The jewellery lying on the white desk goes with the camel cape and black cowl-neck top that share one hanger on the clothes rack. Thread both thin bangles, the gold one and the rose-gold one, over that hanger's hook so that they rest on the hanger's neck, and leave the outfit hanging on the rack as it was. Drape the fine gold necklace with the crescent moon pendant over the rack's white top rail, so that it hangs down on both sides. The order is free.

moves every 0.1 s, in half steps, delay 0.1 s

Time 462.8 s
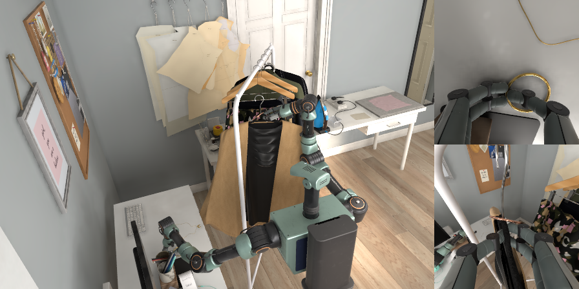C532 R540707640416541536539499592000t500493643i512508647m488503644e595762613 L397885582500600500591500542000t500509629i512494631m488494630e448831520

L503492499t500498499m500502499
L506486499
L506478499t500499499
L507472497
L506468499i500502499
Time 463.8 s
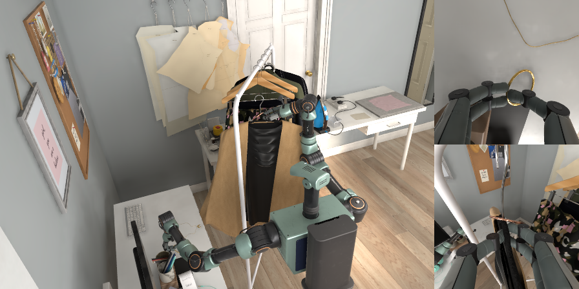C532 R540707640416541536539499592000t500493643i512508647m488503644e595762613 L399874583499600500591501542000t500510629i512495631m488494630e446828519

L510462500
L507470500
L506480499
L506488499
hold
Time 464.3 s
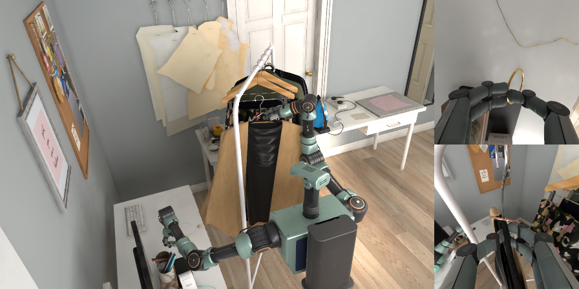C532 R540707640416541536539499592000t500493643i512508647m488503644e595762613 L400867584500600500591500542000t500510629i512495631m488494630e445826520

hold
hold
L504490501t500498499i500502498
L505482503t500496498i500504497m500504498
L509470508t500494497i500505497m500505497
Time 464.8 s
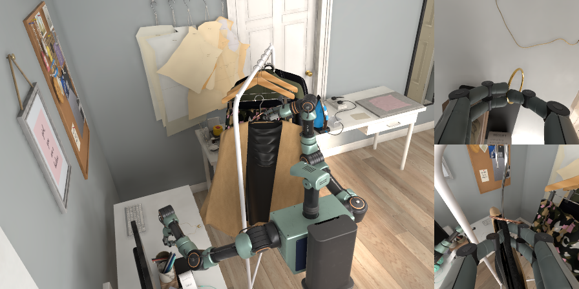C532 R539707640416541536539499592000t500493643i512508647m488503644e595762613 L401866584500600500591500542000t500510629i512495631m488494630e445826520

L509462511
L509466511m500506497
L507476507
hold
L504494498
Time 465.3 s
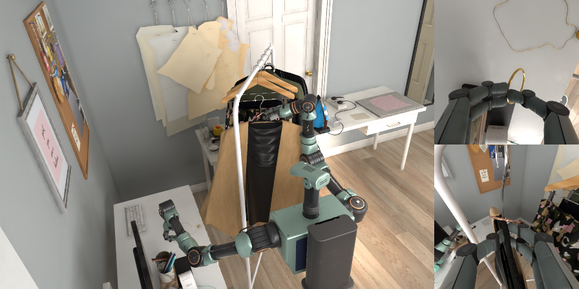C532 R540708640416541536539499592000t500493643i512508647m488503644e595762613 L402859587500600500591500542000t500509629i512495631m488494631e445825524

hold
hold
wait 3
L502490504503500499500
L503480514506502502500
L503466527510504502500
